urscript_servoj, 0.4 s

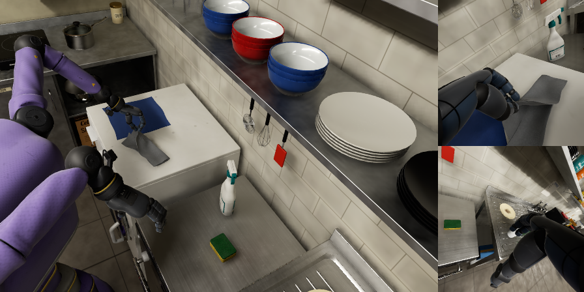R joints 121 3 -89 83 -101 90 -100, 504 53 494, 0 0 -100, 100 0 0, 83, tips 17 -11 104, 26 92 107, 7 92 107. L joints 60 132 -104 117 -37 1 151, 202 622 232, 20 -14 -97, -82 -57 -9, 0, tips 15 -30 105, 26 -45 106, 7 -45 106. Torso joints 363. Camera 754 -340 1167, -14 71 -69, 96 26 7
servoj([2.1078, 0.0569, -1.5464, 1.4511, -1.7682, 1.5624, -1.7508]) # right
rq_move(0) # right
set_thumb([0.017, -0.011, 0.104]) # right
set_index([0.026, 0.092, 0.107]) # right
set_middle([0.007, 0.092, 0.107]) # right
servoj([1.0499, 2.3063, -1.8129, 2.0434, -0.6404, 0.0102, 2.6323]) # left
rq_move(255) # left
set_thumb([0.015, -0.030, 0.105]) # left
set_index([0.026, -0.045, 0.106]) # left
set_middle([0.007, -0.045, 0.106]) # left
set_torso([0.363])

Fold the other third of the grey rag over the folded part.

servoj([2.1081, 0.0569, -1.5462, 1.4519, -1.7680, 1.5629, -1.7501]) # right
servoj([0.7906, 2.2459, -1.7811, 2.1286, -0.4283, -0.2385, 2.6176]) # left
set_thumb([0.018, -0.042, 0.101]) # left
set_index([0.026, -0.037, 0.103]) # left
set_middle([0.007, -0.041, 0.104]) # left
